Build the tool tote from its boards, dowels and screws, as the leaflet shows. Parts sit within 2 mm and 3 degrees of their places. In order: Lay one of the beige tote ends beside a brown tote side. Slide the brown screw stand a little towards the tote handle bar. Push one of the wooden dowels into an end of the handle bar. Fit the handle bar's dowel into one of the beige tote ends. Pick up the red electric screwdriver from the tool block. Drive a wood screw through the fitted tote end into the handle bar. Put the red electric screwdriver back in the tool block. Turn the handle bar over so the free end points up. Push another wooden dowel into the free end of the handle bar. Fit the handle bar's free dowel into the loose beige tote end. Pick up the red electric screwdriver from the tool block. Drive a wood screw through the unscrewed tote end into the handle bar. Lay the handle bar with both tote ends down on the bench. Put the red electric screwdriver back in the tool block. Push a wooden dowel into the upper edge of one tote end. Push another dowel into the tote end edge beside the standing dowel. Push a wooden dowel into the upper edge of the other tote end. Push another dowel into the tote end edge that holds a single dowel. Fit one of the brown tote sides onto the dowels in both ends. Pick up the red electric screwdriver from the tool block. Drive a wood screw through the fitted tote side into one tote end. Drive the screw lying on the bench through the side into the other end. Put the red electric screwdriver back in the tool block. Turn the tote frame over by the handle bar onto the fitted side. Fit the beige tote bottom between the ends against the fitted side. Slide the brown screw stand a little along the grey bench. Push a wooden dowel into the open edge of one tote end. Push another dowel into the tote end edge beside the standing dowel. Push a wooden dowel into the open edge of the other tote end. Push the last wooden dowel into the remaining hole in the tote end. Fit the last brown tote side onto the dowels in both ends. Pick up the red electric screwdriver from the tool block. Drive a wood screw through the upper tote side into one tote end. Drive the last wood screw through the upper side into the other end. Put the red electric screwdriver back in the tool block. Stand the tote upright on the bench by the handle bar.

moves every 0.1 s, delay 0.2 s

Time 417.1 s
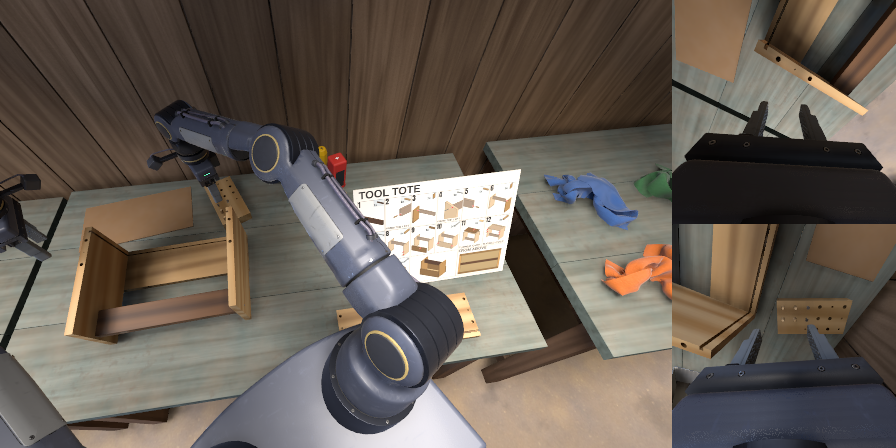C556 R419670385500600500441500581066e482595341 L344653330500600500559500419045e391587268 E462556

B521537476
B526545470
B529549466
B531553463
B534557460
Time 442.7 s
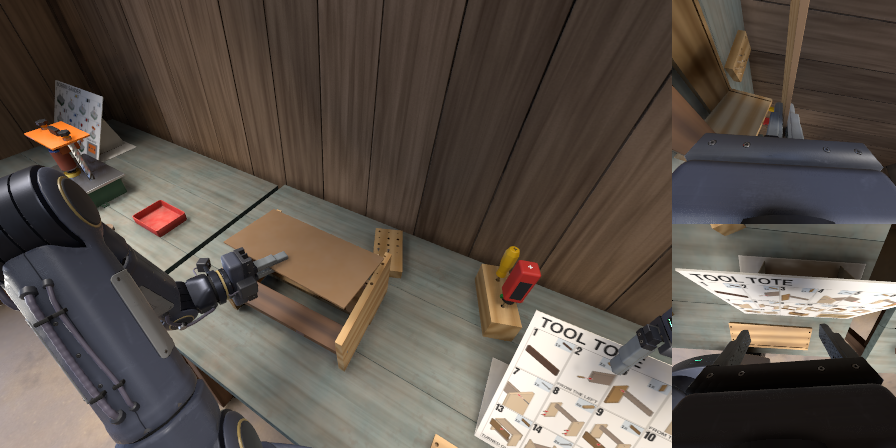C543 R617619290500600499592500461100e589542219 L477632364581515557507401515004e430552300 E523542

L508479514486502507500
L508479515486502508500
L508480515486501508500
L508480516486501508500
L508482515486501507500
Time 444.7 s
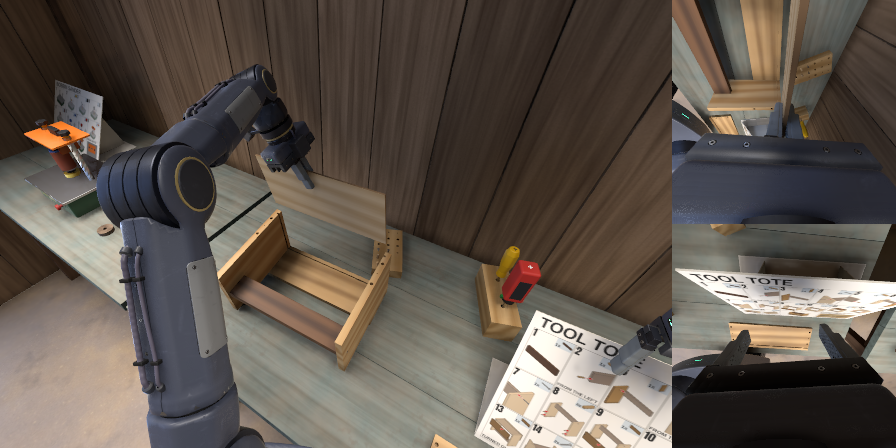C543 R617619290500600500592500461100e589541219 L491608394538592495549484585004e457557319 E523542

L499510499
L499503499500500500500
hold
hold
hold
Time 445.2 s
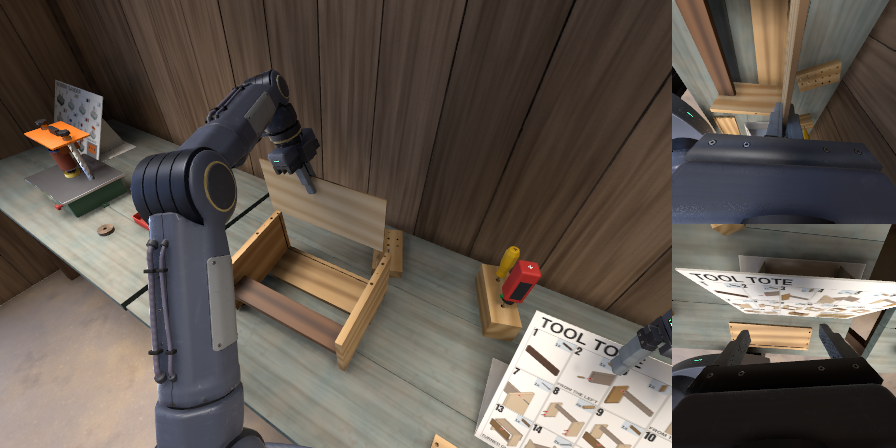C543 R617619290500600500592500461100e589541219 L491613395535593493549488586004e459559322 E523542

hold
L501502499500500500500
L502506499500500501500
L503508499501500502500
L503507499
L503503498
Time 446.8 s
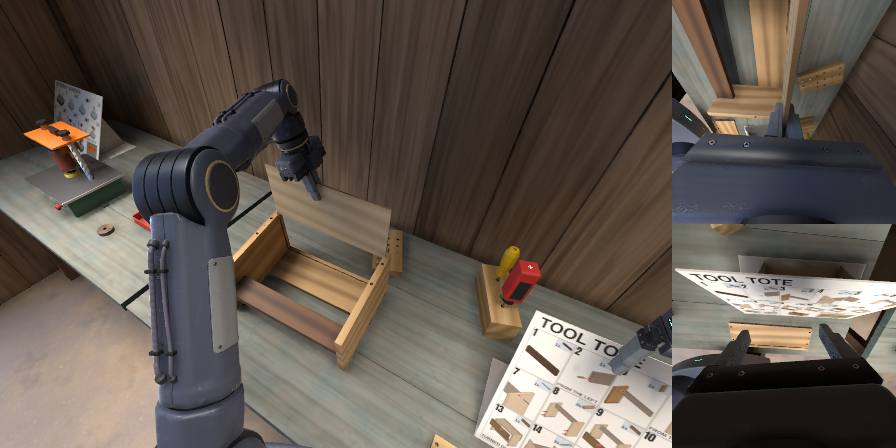C543 R617619290500600500592500461100e589541219 L494617394533594493550488586004e460558321 E523542

L501501498499500499500
L501501498
L501501498
hold
L501501497
L500501497499500498500
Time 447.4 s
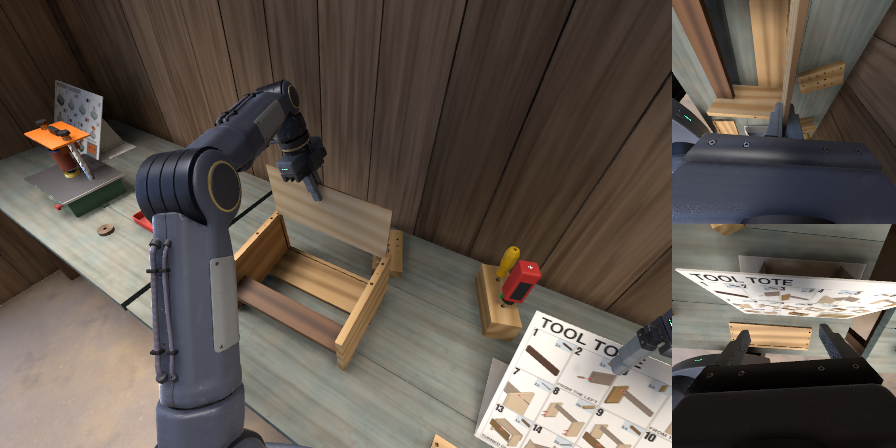C543 R617619290500600500592500461100e589541219 L494617394533594493550489586004e460558321 E523542

L500501496
L500500497498499498500
L500501497
L500501497498499499500
hold
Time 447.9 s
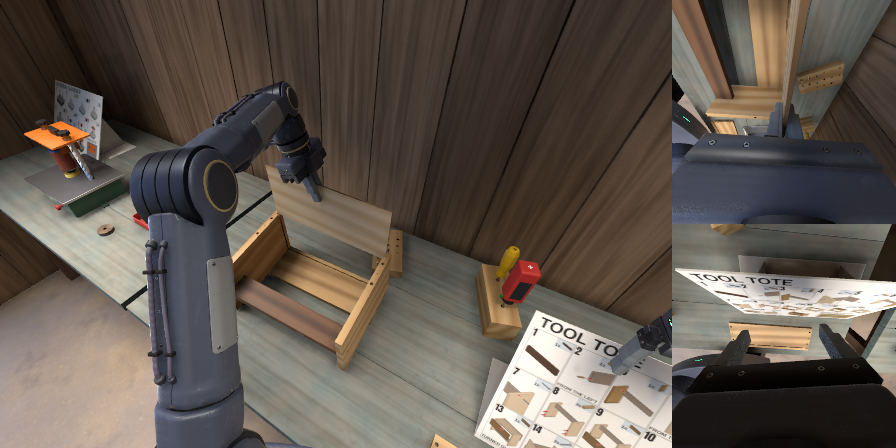C543 R617619290500600500592500461100e589541219 L494617394533594494550488586004e460557320 E523542

hold
L501500499499501499500
L501499500
L502499500499502499500
L501499499
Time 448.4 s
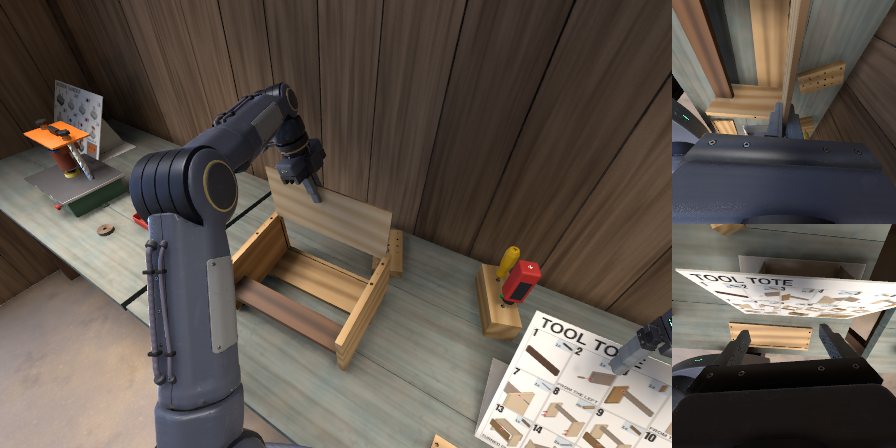C543 R617619290500600500592500461100e589541219 L494618394534594493549489586004e460558321 E523542

L500499499
L499500498500500499500
hold
L499499499
hold
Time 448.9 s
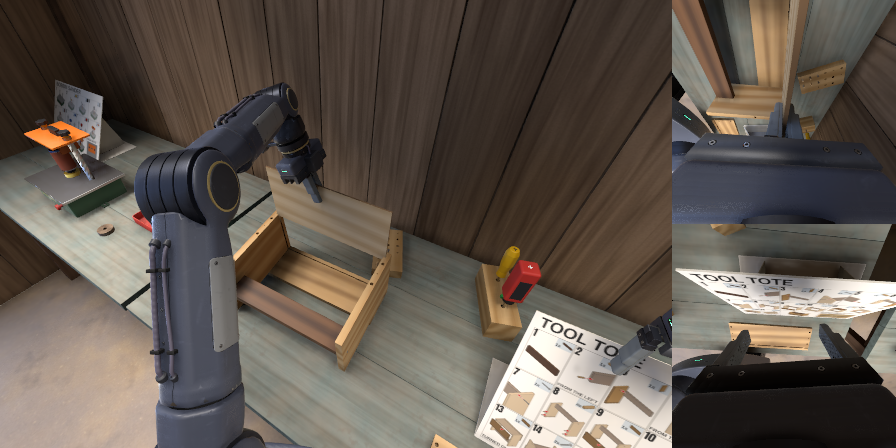C543 R617619290500600500592500461100e589541219 L494618394534594493550489586004e460558321 E523542

hold
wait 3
L499498498
hold
hold
hold
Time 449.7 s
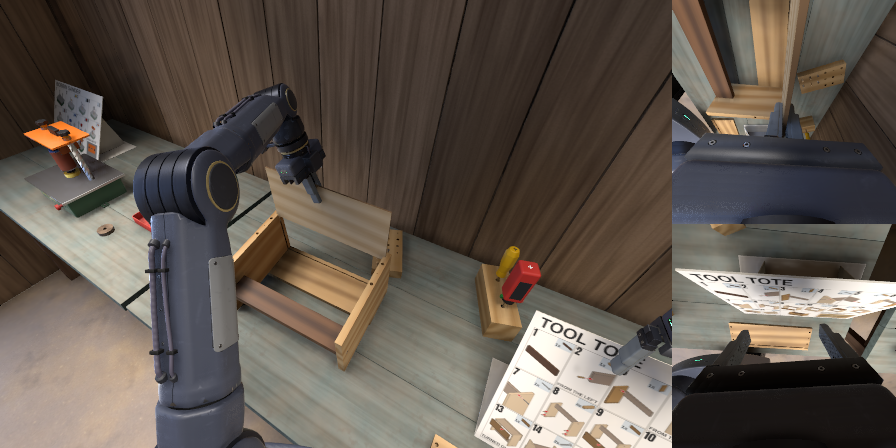C543 R617619290500600500592500461100e589541219 L493618394535594493550489586004e459558321 E523542

L498504499499500499500
L498509500499500498500
L498514501
L500518501
L500525502499501500500
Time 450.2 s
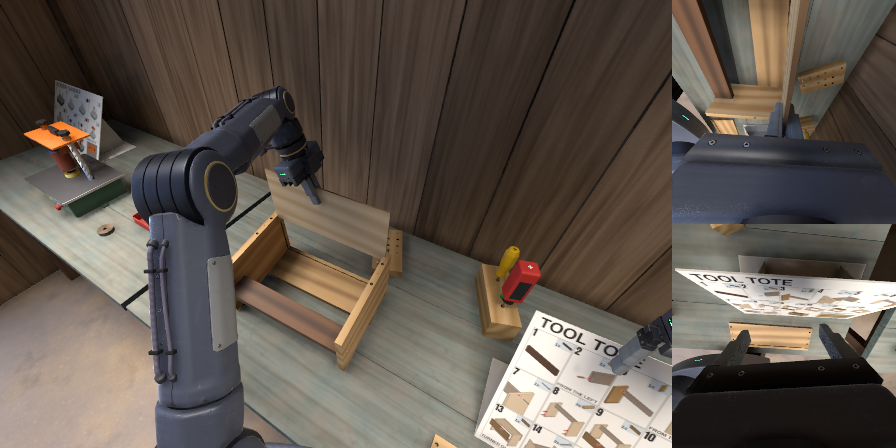C543 R617619290500600500592500461100e589541219 L493621394536593492549488586004e459559322 E523542

L501531502
L501534502
L501532501
L501533501
L501532501
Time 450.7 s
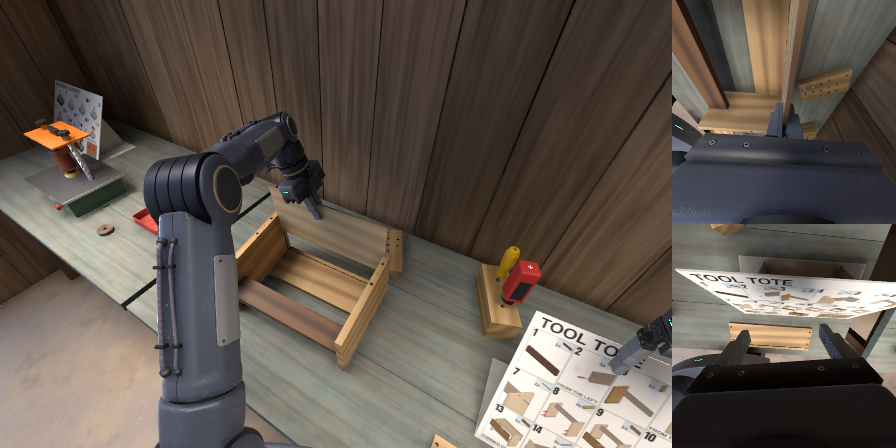C543 R617619290500600500592500461100e589541219 L494636396536593491550489586004e459564326 E523542

L501533502
L501530501
L501521500
L500513500
L500510499
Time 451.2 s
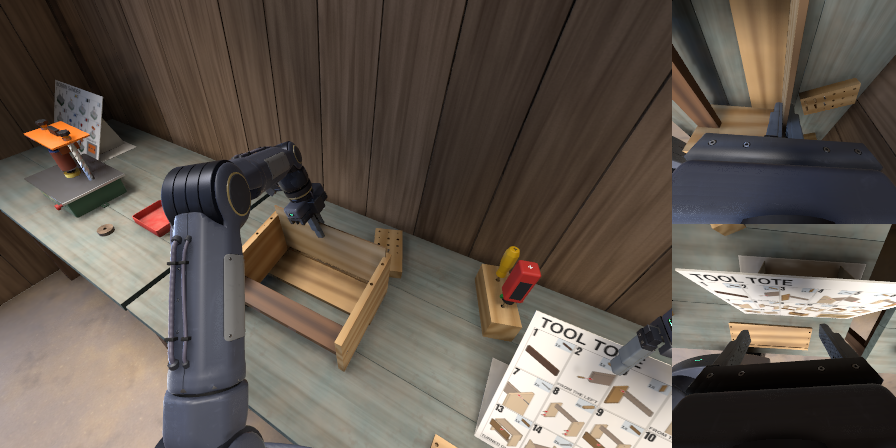C543 R617619290500600500592500461100e589541219 L495653398537593491549488586004e460569331 E523542

L500507499
L500505499
hold
hold
hold
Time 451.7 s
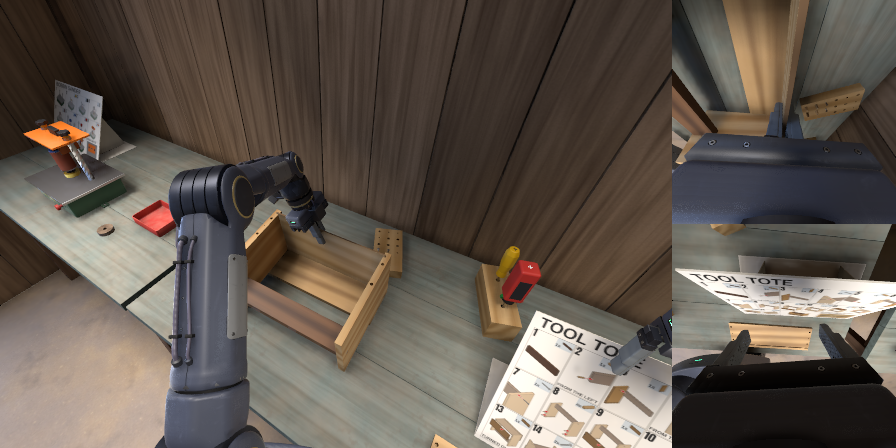C543 R617619290500600500592500461100e589541219 L495657398536593491550489586004e461571332 E523542

hold
L500502502497500501500
L502504504495500502500
L503504505494500503500
L503504503495500502500
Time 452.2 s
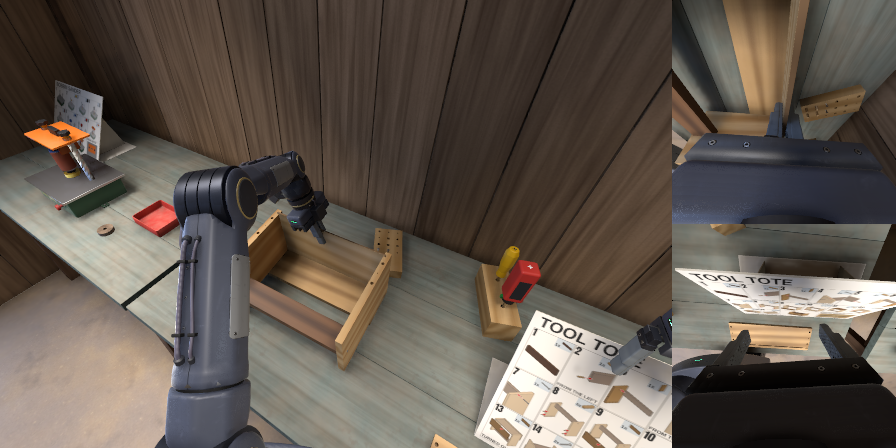C543 R617619290500600500592500461100e589541219 L495658399534593489550492587004e462574334 E523542

L502503503496500502500
L502503502496500501500
L501502501497500501500
hold
hold
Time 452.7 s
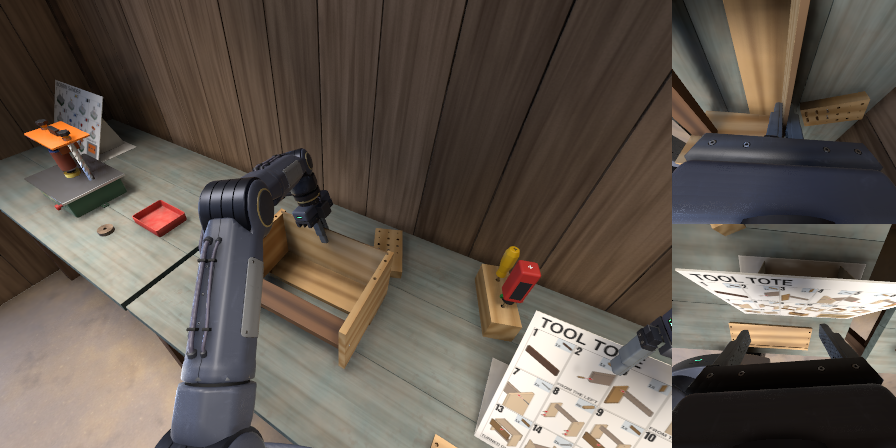C543 R617619290500600500592500461100e589541219 L497660401531593482550500587004e466581338 E523542

hold
hold
L500499499500500500500
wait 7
L500499499500500500540
L500499499500500500540
L500499499500500500540
L500499499500500500540
L499499499500500500540
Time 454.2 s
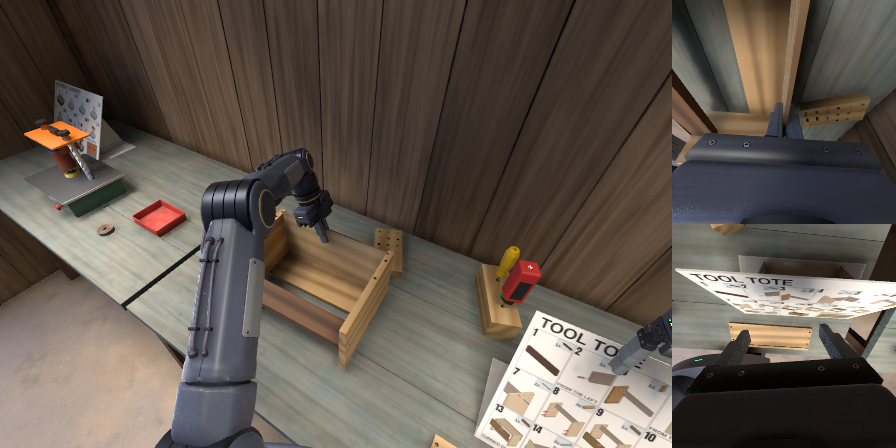C543 R617619290500600500592500461100e589541219 L497660401531593482550500587009e466581338 E523542

L499499499500500500526
hold
hold
hold
hold
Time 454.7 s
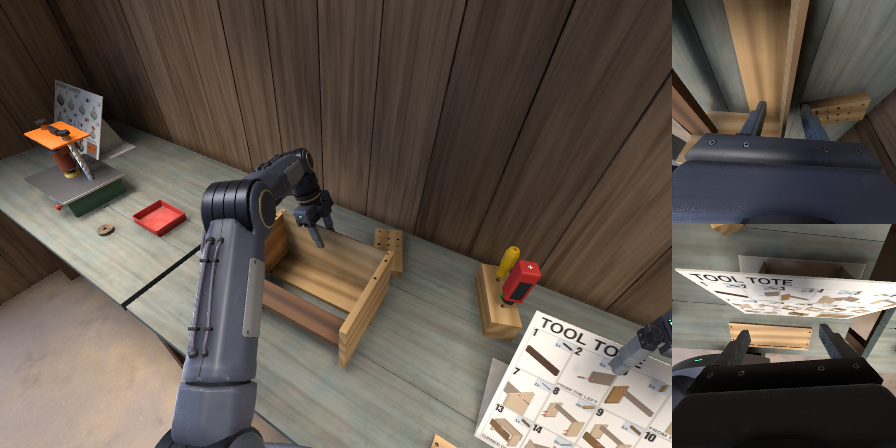C543 R617619290500600500592500461100e589541219 L497660401531593482550500587050e466581338 E523542

L496490501
L493479502
L490471504
L489469505500500500504
L490471505501502500500
L491475504502505501518
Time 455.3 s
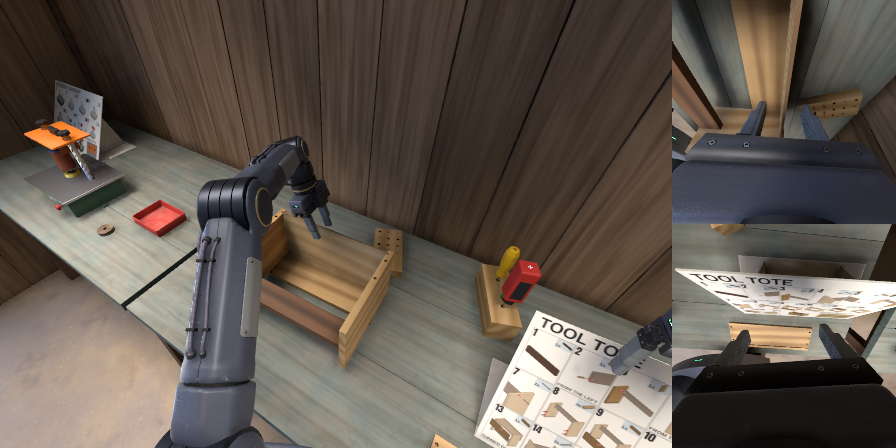C543 R617619290500600500592500461100e589541219 L493649403531593482550500587050e465579338 E523542

L494485503504510502500
L497494502507515503524
L499499502509521505500
L499499503511527507528
L502499506511529508500
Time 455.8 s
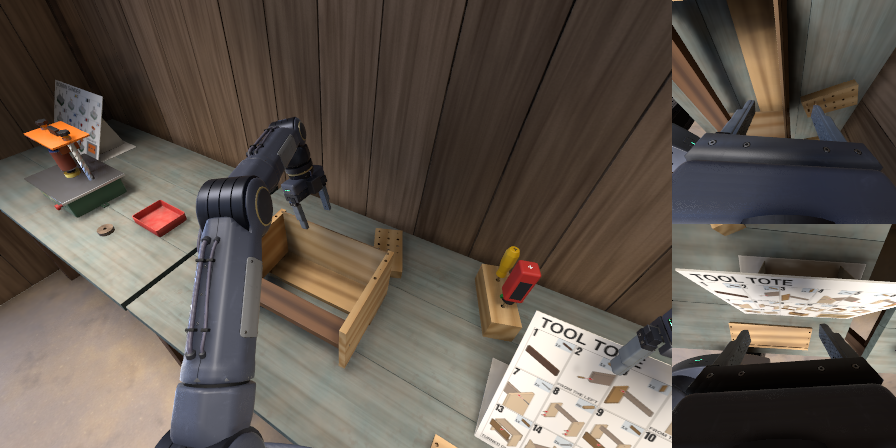C543 R617619290500600500592500461100e589541219 L490643406523596486568495573091e466578337 E523542

L505499509511530508500
L511499513510528508500
L514499515507523507500
L513499514505517506500
L510500511504512504500
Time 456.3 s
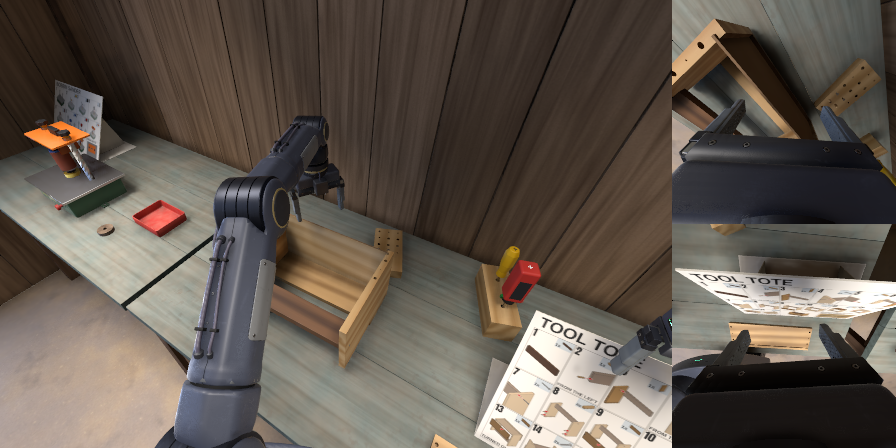C543 R617619290500600500592500461100e589541219 L494642412504600496596497529110e474580337 E523542

L505499505
hold
L500499499500500500500
hold
hold
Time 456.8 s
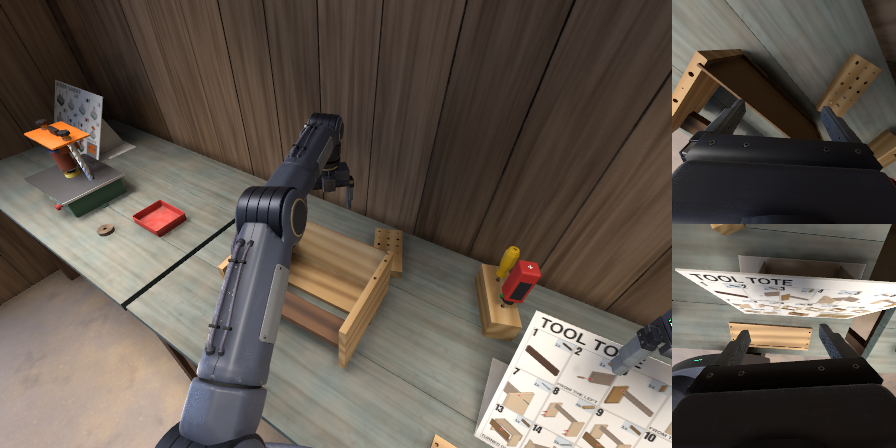C543 R617619290500600500592500461100e589541219 L497642415500600500598500519110e478584339 E523542

hold
R499495499e501496501 L499495499e500497501
R499487499e501488501 L499487499e500489501
R500479499e501481501 L499479499e500482501
R500474499e500478501 L499474498e501479501
R500472499e500478501 L499472498e501480501
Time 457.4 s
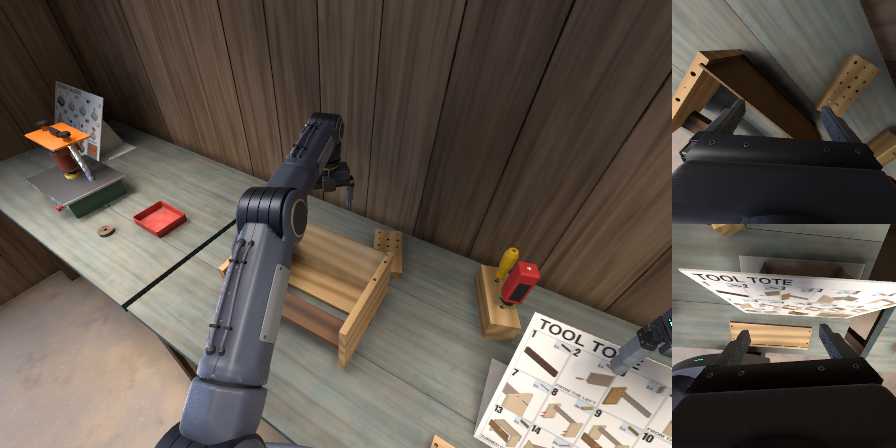C543 R617619290500600500592500461100e589540219 L497642415500600499598500519110e478583339 E523542

R499475499e500479501 L500475499e501482501
R499477499e501479501 L500477499e501481501
R499480499e501479501 L499480499e501481501
R500482499e502479502 L499481499e500481501
R499486499e502481503 L500486498e500482501
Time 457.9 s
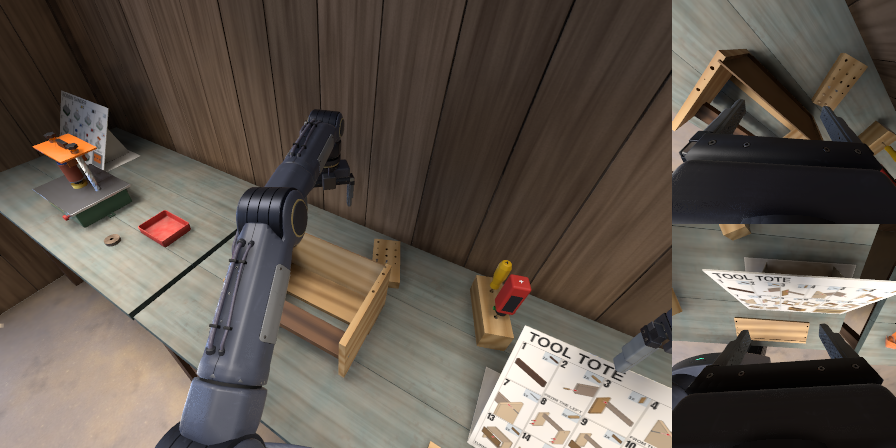C543 R617617290500600500592500461100e588540218 L497641415500600499598500519110e478583339 E523542

Le500490501
hold
L499499499
hold
L499498499
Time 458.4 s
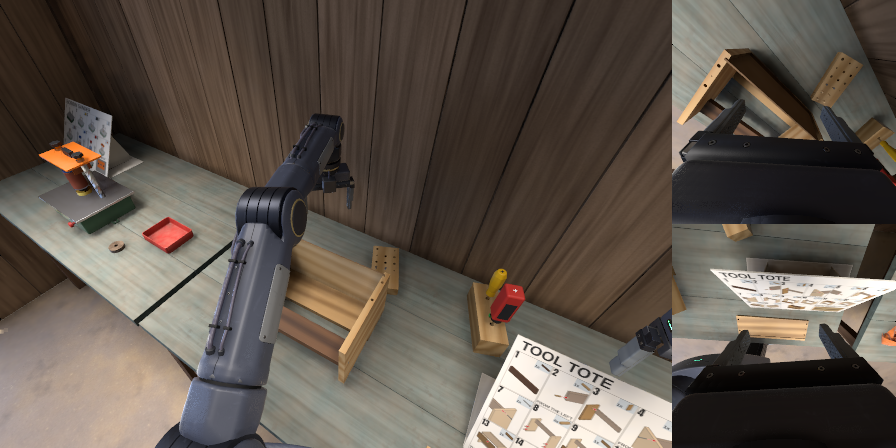C543 R617619290500600499592500461100e589541219 L497643415500600499598500519110e478584339 E523542

B500501499
R500499499 B500504489
B500510473
B500517457
B500523444
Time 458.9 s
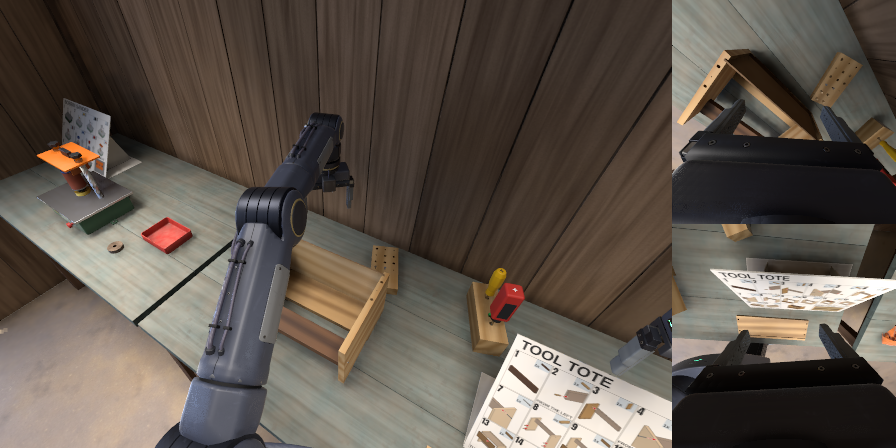C543 R617619290500600500592500461100e588541218 L497643415500600499598500519110e478584340 E523542

B500526435
B500526434
B500525436
B500521445
B500516459
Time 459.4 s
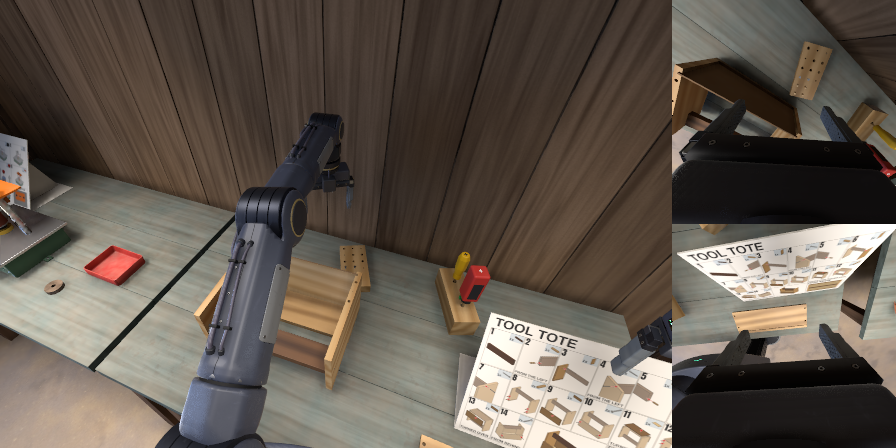C543 R617619290500600500592500461100e587541217 L497643415500600499598500519110e479584340 E523542

B500509476
hold
hold
hold
hold
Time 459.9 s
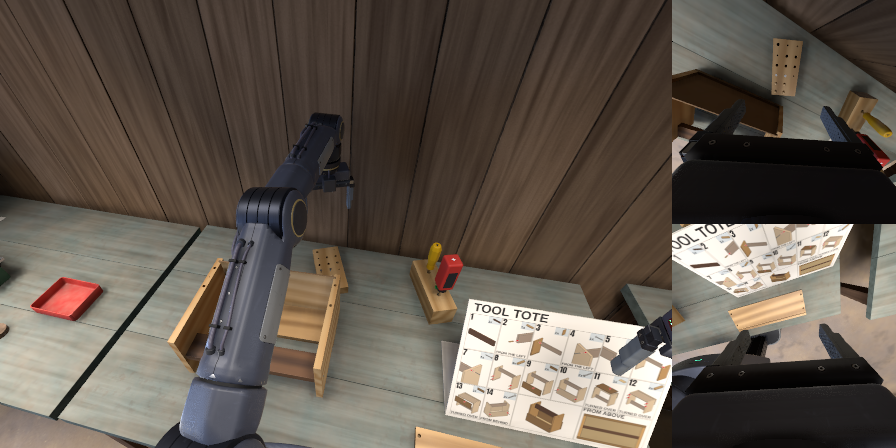C543 R617619290500600500592500461100e589541219 L497643415500600499598500519110e478584339 E523542

hold
L499511498
L499524498
L499539498
L499549498
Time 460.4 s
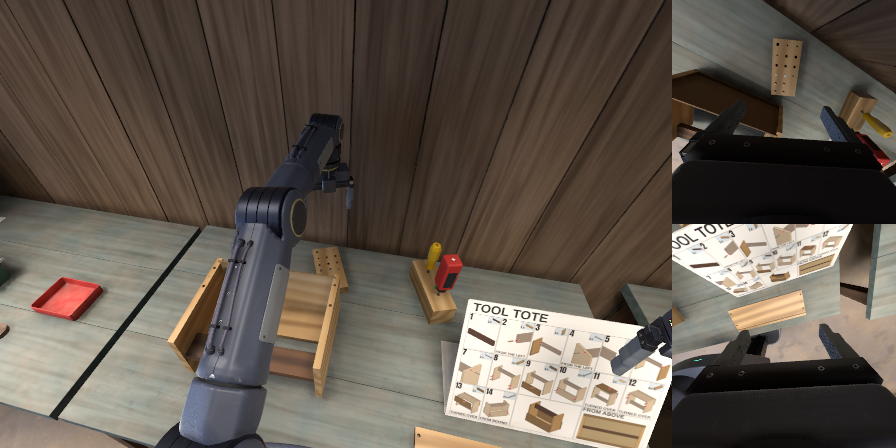C543 R617619290500600500592500461100e589541219 L497646415500600499598500519110e477584339 E523542

L499551498
L499545499
L499540498
L499534499501500500500
L500539498
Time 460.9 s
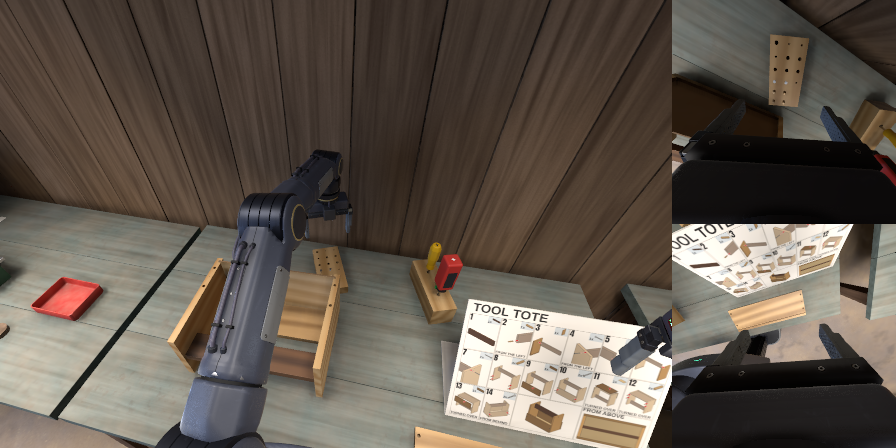C543 R617619290500600500592500461100e589541219 L497671414500600499598500519110e477591342 E523542

L499546498
L499543499
L499535499
L500525499
L499519499
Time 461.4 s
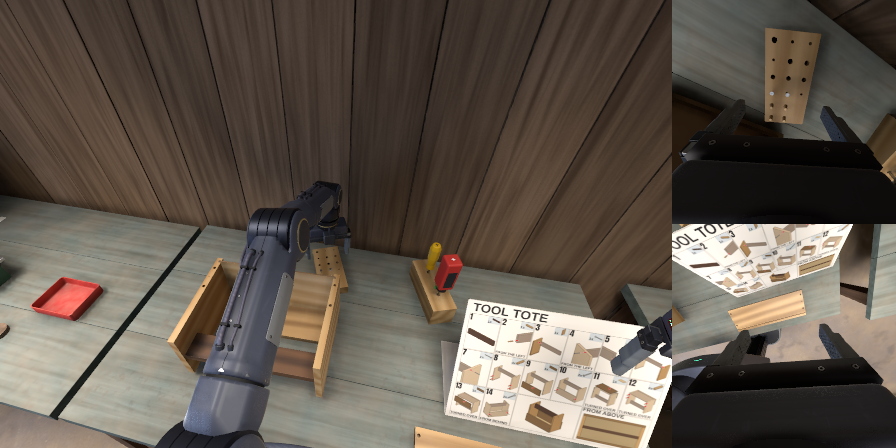C543 R617619290500600500592500461100e589541219 L497692414500600500598500519110e478603345 E523542

L499511499
hold
hold
hold
hold
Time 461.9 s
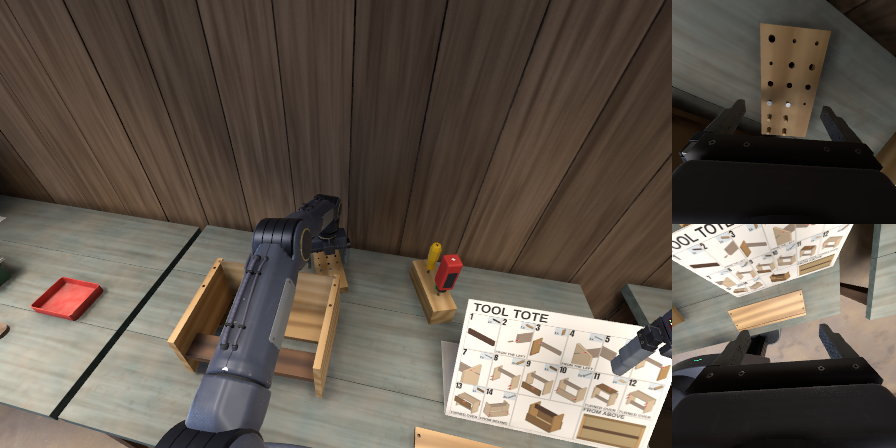C543 R617619290500600500592500461100e589541219 L497699414500600500598500519110e478606346 E523542

L500499499
hold
L501499499
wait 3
L499508499
L500517499
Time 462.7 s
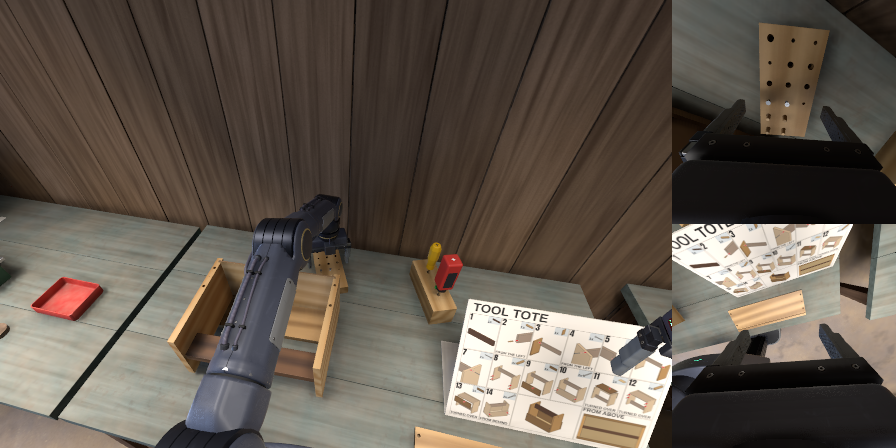C543 R617619290500600500592500461100e589541219 L497699414500600500598500519110e479606346 E523542

L500522499
L500520500
L499518499
L499515499501500499500
L499508499
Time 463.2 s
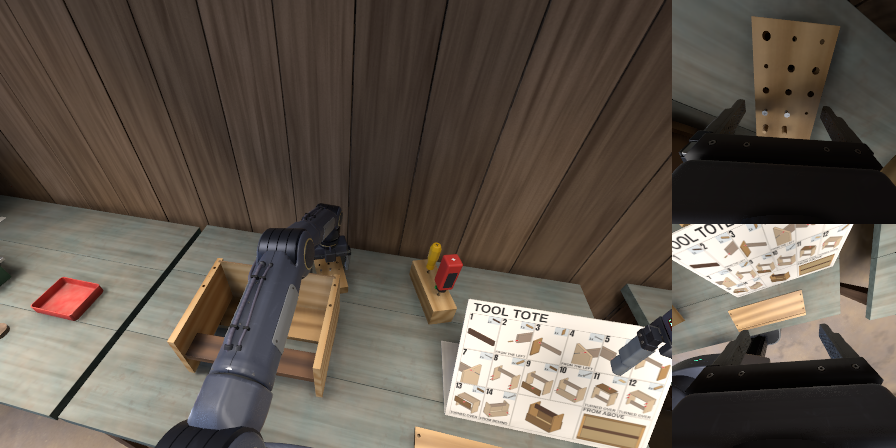C543 R617619290500600500592500461100e589541219 L497710414500600500598500519110e479615347 E523542

hold
hold
L500498499500500500465
hold
L500499499
hold
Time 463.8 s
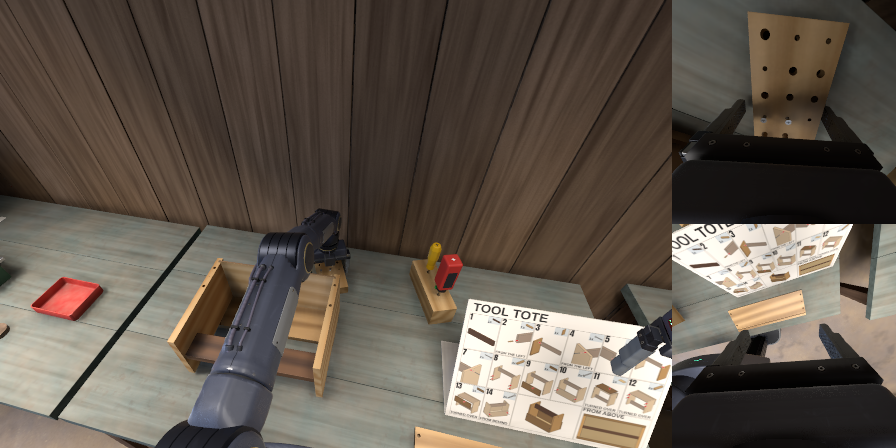C543 R617619290500600500592500461100e589541219 L497712414501600500598499519110e479616347 E523542

hold
hold
hold
hold
L494499502500505500500
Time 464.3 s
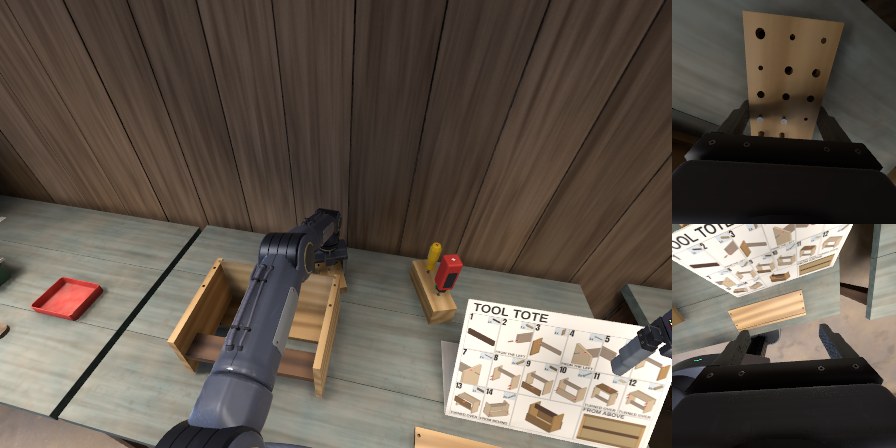C543 R617619290500600500592500461100e589541219 L497712414500600500598500519090e479616347 E523542

L489499504500510500500
L486499506500512500500
L486499506500512500500
L486499506501513500500
L486499505501513500500
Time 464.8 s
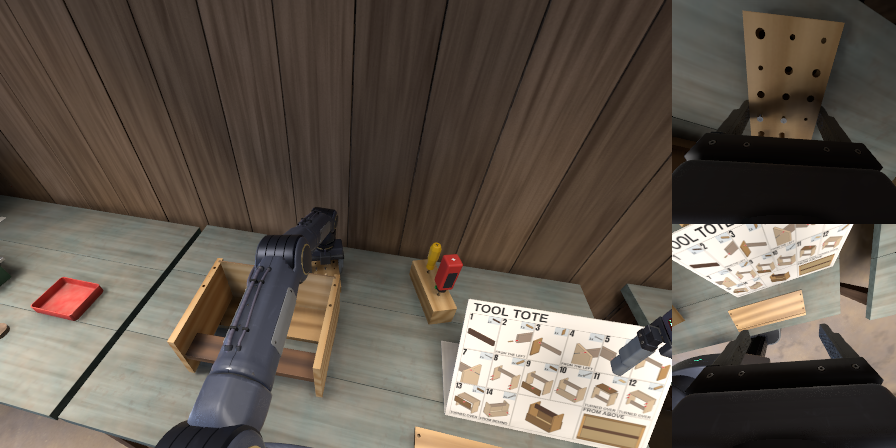C543 R617619290500600500592500461100e589541219 L493712416500600500600500505090e477620347 E523542

L487499505501511500500
L490499505501509500500
L494499503500506500500
hold
hold
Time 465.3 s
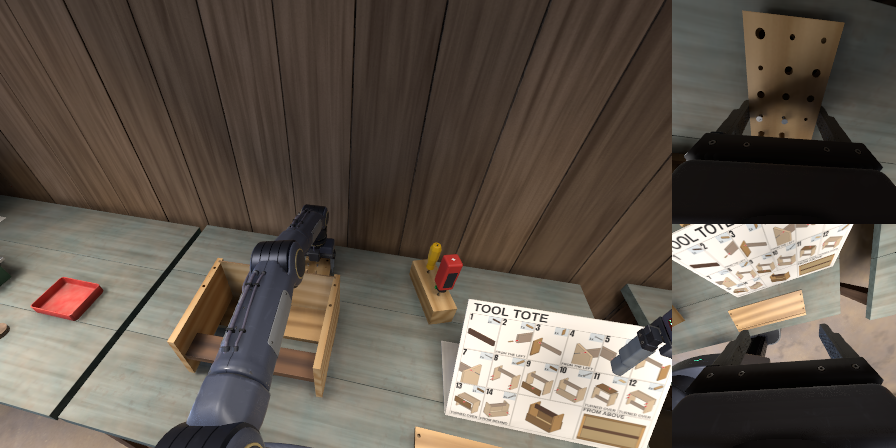C543 R617619290500600500592500461100e589541219 L487712419500600500599500486090e474623347 E523542

hold
hold
hold
L499499499
hold
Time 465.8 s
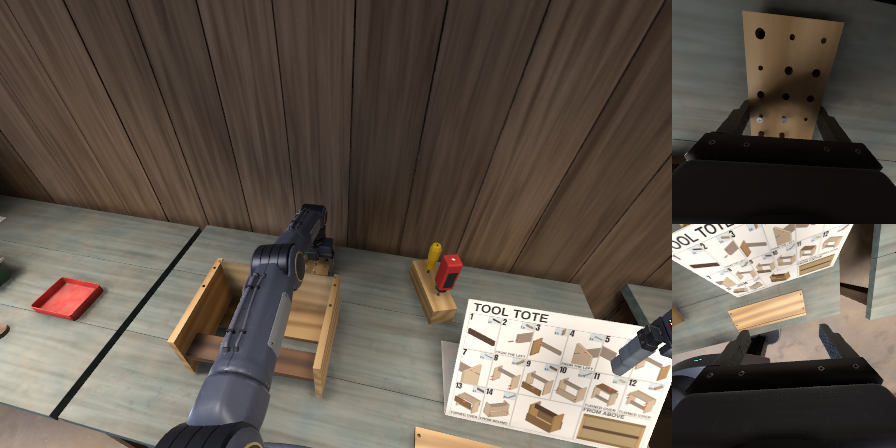C543 R617619290500600500592500461100e589541219 L487712419500600500599500484090e474625347 E523542

L499499499500500500520
hold
hold
L500499498
hold
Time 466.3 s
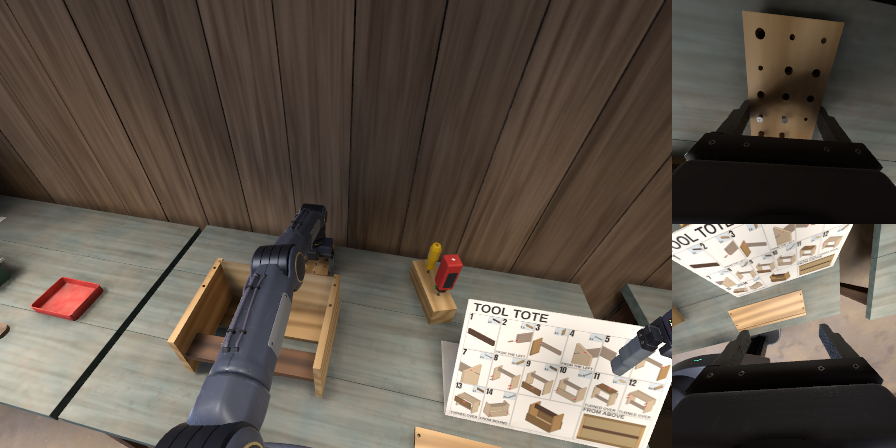C543 R617619290500600500592500461100e589541219 L486712420500600500599500484097e474626347 E523542

hold
hold
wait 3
L499499498
L499499498501500500500
hold
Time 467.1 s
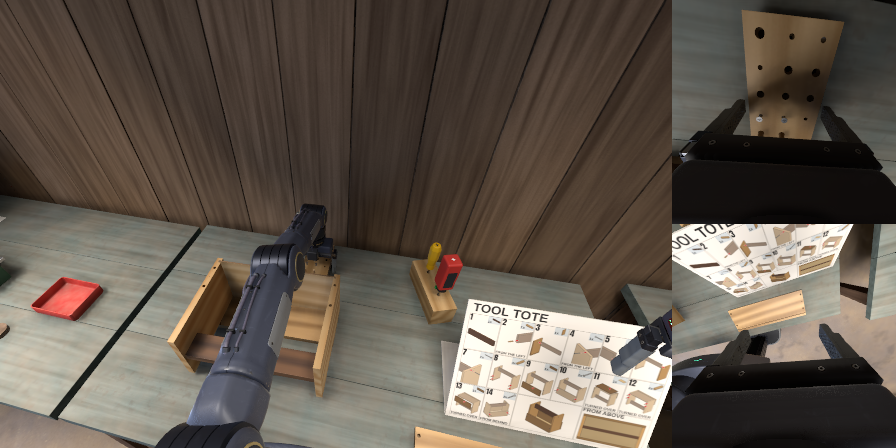C543 R617619290500600500592500461100e589541219 L486712419500600499599500484110e474625347 E523542

hold
hold
L500487499
L500476499500499500493
L500469499500497500500
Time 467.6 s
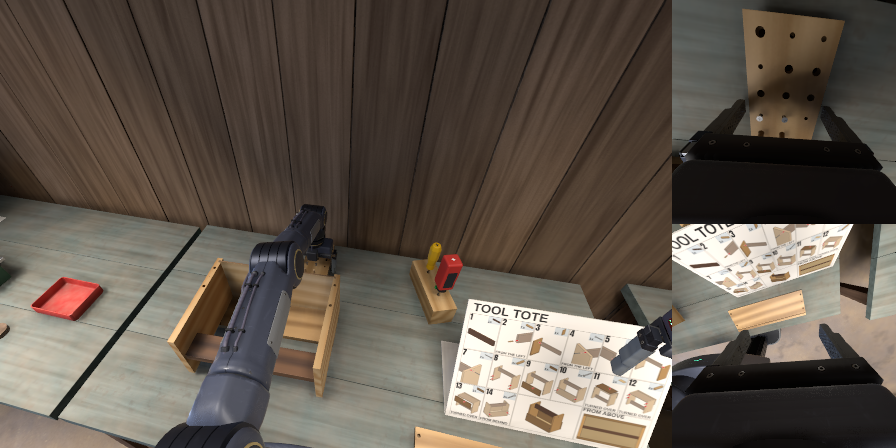C543 R617619290500600499592500461100e589541219 L486710419500600500599500484110e474622347 E523542

L500471498500495500474
L500476498500491500500
L500484498500488500469
L499489498500486500500
L499491498500485500478
